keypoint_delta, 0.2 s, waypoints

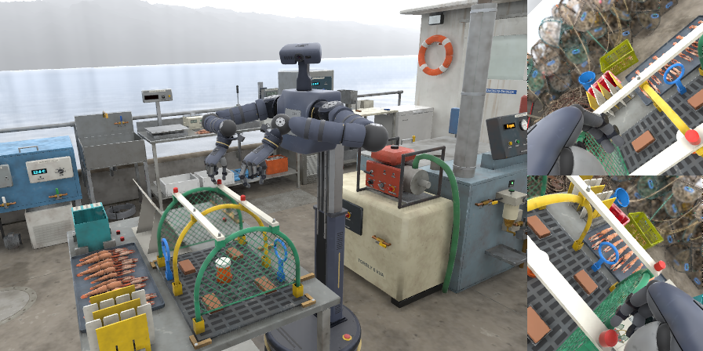R -205 489 1565, 10 99 8, -72 13 -68, 19, tips 15 23 124, 16 71 125, 6 44 73, -10 40 66, -21 38 58. L -47 415 1280, 0 100 0, 90 0 44, 38, tips 15 -21 124, 24 -73 125, 7 -73 125, -10 -40 66, -21 -39 60. Base. Camera 829, -1 29 96, 100 3 0

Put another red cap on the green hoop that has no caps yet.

R500479500503500503497501497t500500500i500500500m500500500r500500500l500500500 L500500500t500500500i500501500l500500499 B500500500
